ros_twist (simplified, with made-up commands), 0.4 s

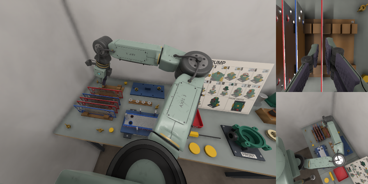R 617 310 128, 0 35 -94, 100 0 0, 13. Base. Camera 234 13 518, 66 11 -74, 16 -99 0

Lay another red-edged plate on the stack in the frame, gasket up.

twist: {linear: {x: 0.000, y: -0.002, z: -0.045}, angular: {x: -0.01, y: 0.00, z: 0.01}}
gripper: {position: 0.013}
cmd_vel: {linear: {x: 0.000, y: 0.000}, angular: {z: 0.000}}
